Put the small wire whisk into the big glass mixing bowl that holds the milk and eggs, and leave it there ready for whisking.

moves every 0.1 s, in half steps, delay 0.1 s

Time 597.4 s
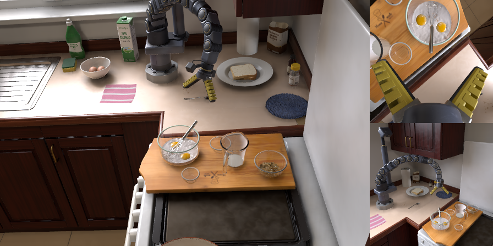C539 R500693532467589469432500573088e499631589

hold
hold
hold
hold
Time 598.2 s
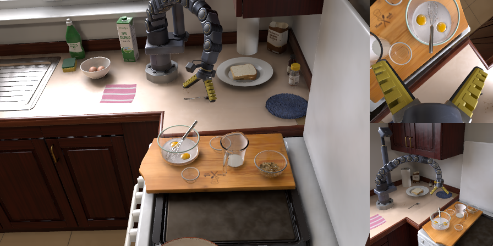C539 R500693532467589469432500573088e499631589

hold
hold
hold
hold
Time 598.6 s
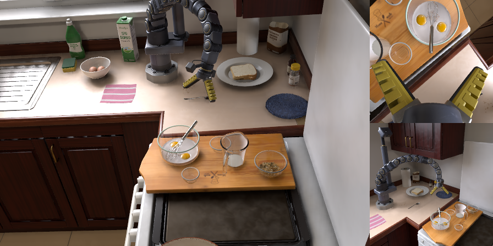C539 R500693532467589469432500573088e499631589

hold
hold
hold
hold
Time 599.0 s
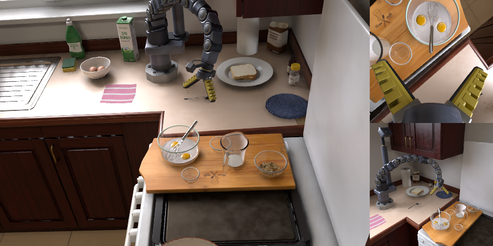C539 R500693532467589469432500573088e499631589

hold
hold
hold
hold
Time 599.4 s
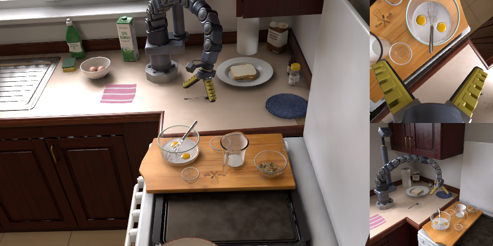C539 R500693532467589469432500573088e499631589

done
